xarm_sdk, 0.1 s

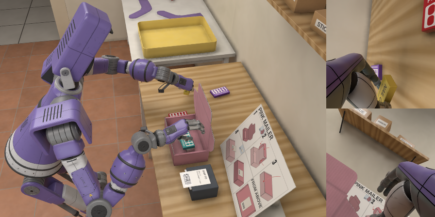R 544 -180 1072, 78 11 -61, 60 9 79, 46, tips 15 16 124, 21 78 126, 4 78 125, -12 78 122. L 643 340 863, 32 57 -76, -87 49 0, 17, tips 15 -23 124, 15 -63 126, 7 -45 63, -10 -42 56. Base. Camera 295 -1002 1985, 11 73 -68, 99 -16 -1
right.set_servo_cartesian([544.4, -179.9, 1072.2, 127.6, 0.1, 98.3])
right.set_gripper_position(411)
right.move_thumb(15.1, 16.1, 124.2)
right.move_index(20.9, 77.5, 125.6)
right.move_middle(4.1, 77.5, 124.9)
right.move_ring(-12.4, 77.8, 121.7)
left.set_servo_cartesian([643.4, 339.6, 863.1, 179.9, 40.9, -119.6])
left.set_gripper_position(148)
left.move_thumb(15.3, -22.6, 124.5)
left.move_index(15.4, -63.5, 125.9)
left.move_middle(6.7, -45.1, 63.3)
left.move_ring(-9.9, -42.5, 56.5)
base.move(0.0, 0.0, 0.0)

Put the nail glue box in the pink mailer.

right.set_servo_cartesian([544.1, -179.9, 1072.4, 127.6, 0.1, 98.2])
right.set_gripper_position(412)
right.move_thumb(15.2, 15.8, 124.0)
right.move_index(20.9, 77.2, 126.1)
right.move_ring(-12.4, 77.4, 121.7)
left.set_servo_cartesian([623.9, 311.8, 887.1, 179.9, 40.9, -132.6])
left.set_gripper_position(11)
left.move_thumb(15.3, -30.6, 122.5)
left.move_index(16.4, -55.5, 122.9)
left.move_middle(6.7, -45.0, 64.6)
left.move_ring(-9.8, -41.9, 57.1)
base.move(0.1, 0.2, 0.0)
